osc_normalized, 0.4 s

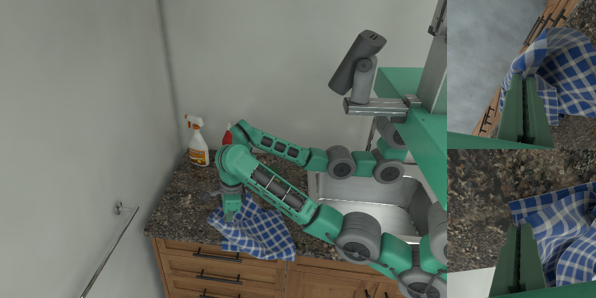R 543 -178 128, 8 0 -100, -100 1 -8, 2. L 537 89 199, 10 -1 -100, 28 -96 4, 2. Base. Camera 391 763 912, 18 -82 -54, -98 -19 -5

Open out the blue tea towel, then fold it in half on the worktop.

[0.195, -0.134, 0.415, -0.008, -0.129, 0.000, 1.00, 0.167, -0.040, 0.222, 0.022, -0.144, -0.401, 0.99, 0.000, 0.000, 0.000]
